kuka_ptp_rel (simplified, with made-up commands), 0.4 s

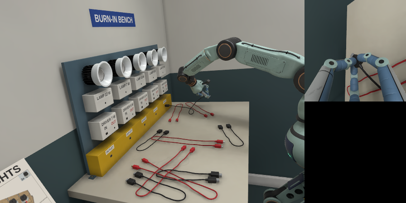R joints 25 55 56 -42 76 -61, 470 -420 890, -43 -57 -70, 43 55 -72, 8, tips 0 -5 142, 15 5 145, -14 5 145. Torso joints 229. Base. Camera 194 1047 1298, 41 -87 -27, -91 -39 -13

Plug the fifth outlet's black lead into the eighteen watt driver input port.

PTP_REL {A1 -3.04, A2 -11.82, A3 19.41, A4 -11.08, A5 -20.45, A6 -7.68}
GRIP(10.4)
SET_thumb({thumb_x 0.0, thumb_y -1.0, thumb_z 1.0})
SET_index({index_x -1.0, index_y 0.2, index_z -1.0})
SET_middle({middle_x 0.1, middle_y 0.3, middle_z -0.9})
